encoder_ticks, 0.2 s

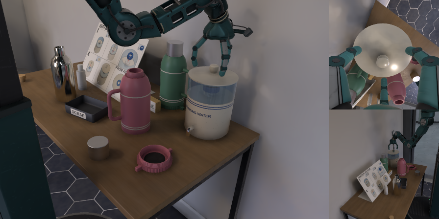R joints 38 28 90 17 -81 156, 495 -279 261, -1 0 -100, -98 19 1, 114, tips 0 -67 153, 56 32 153, -56 32 153. Torso joints 814. Base. Camera -331 -646 571, 72 49 -48, 58 -81 4
2475,2362,3072,2239,1121,3827,114,0,-67,153,56,32,153,-56,32,153,814,0,0,2048

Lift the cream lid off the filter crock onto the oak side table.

2474,2354,3064,2241,1141,3822,99,0,-60,153,47,27,153,-47,27,153,814,0,0,2048
